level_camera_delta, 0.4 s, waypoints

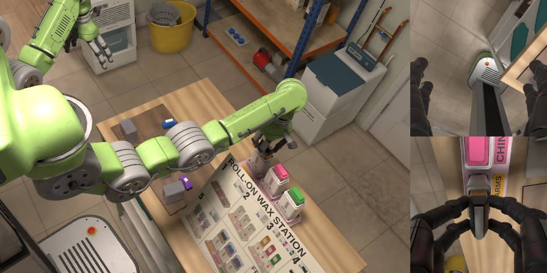R 295 975 648, -1 100 1, -88 0 -47, 19, tips 19 -17 145, 18 18 145, -18 18 146, -18 -17 146. L -306 938 963, 0 100 0, 90 0 -43, 126, tips 18 74 147, 18 -74 147, -18 -74 147, -18 74 147. Base. Camera 1133, 8 82 57, 100 -10 0

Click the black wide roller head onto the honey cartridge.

R500501500500500500505t500497499i500503500m500503500r500497500 L500500500 B500500500
